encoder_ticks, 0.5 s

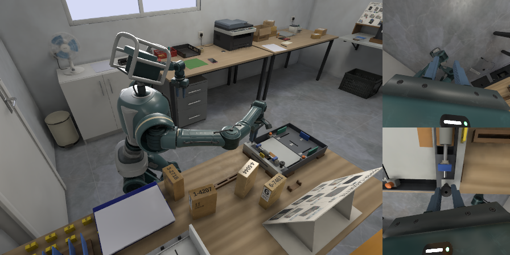R joints 87 21 -86 59 -94 92 -79, 595 -155 879, 0 -1 -100, -89 -46 0, 25. L joints 105 83 -87 135 104 -102 -78, 297 314 966, 0 0 -100, 76 -65 0, 35. Torso joints 318. Base. Camera -13 -940 1673, 23 76 -61, 95 -30 -2
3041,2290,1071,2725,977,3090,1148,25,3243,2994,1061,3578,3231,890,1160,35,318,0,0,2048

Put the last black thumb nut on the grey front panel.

3028,2287,1067,2719,971,3075,1145,0,3243,2992,1061,3577,3231,891,1160,35,318,0,0,2048
